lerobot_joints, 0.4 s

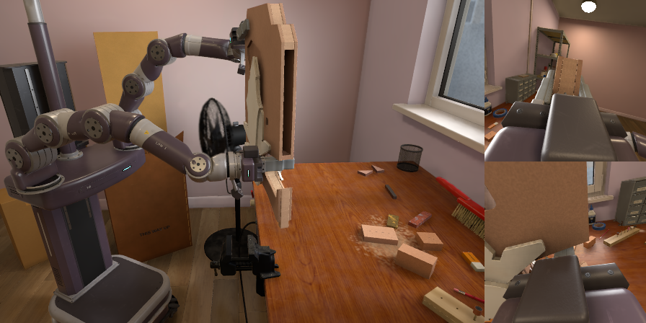R joints -8 57 11 48 -43 -35 37, 801 6 257, 85 52 0, 52 -85 1, 0. L joints 16 27 4 65 -66 -70 75, 641 160 575, 61 -71 34, -76 -65 0, 41. Torso joints 566. Camera 1008 -677 562, -41 82 -39, 90 44 -1
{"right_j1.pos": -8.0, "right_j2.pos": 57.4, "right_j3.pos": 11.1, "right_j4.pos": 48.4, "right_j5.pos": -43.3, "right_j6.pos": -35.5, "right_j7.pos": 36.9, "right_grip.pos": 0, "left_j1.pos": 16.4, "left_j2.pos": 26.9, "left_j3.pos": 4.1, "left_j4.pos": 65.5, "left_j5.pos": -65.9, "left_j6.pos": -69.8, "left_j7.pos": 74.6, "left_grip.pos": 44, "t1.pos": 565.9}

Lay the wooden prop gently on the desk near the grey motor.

{"right_j1.pos": -10.0, "right_j2.pos": 65.6, "right_j3.pos": 12.3, "right_j4.pos": 42.7, "right_j5.pos": -37.4, "right_j6.pos": -37.2, "right_j7.pos": 30.6, "right_grip.pos": 0, "left_j1.pos": 17.8, "left_j2.pos": 26.6, "left_j3.pos": 10.1, "left_j4.pos": 71.8, "left_j5.pos": -62.6, "left_j6.pos": -75.3, "left_j7.pos": 63.5, "left_grip.pos": 1, "t1.pos": 566.7}
